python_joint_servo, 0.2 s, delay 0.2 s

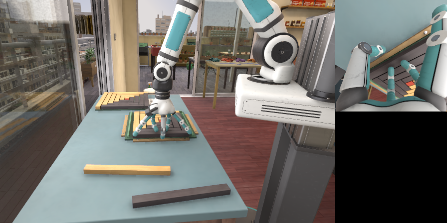R joints -15 31 129 0 20 80, 436 99 43, 0 0 -100, 42 -91 0, 52, tips 0 -34 147, 108 -35 133, 20 27 146, -20 27 146, -110 -36 132. Torso joints 733. Base. Camera 193 819 424, 27 -89 -36, -95 -30 3
arm.servo_j([-0.256, 0.542, 2.256, -0.006, 0.348, 1.404])
arm.gripper.move(0.052)
arm.move_thumb(0.000, -0.034, 0.147)
arm.move_index(0.108, -0.035, 0.133)
arm.move_middle(0.020, 0.027, 0.146)
arm.move_ring(-0.020, 0.027, 0.146)
arm.move_little(-0.110, -0.036, 0.132)
torso.move(0.733)
base.move(0.000, 0.000, 0.000)

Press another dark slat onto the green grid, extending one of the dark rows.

arm.servo_j([-0.261, 0.616, 2.235, -0.002, 0.295, 1.405])
arm.move_thumb(0.000, -0.034, 0.146)
arm.move_index(0.112, -0.036, 0.129)
arm.move_middle(0.020, 0.028, 0.147)
arm.move_ring(-0.020, 0.028, 0.146)
arm.move_little(-0.113, -0.036, 0.130)
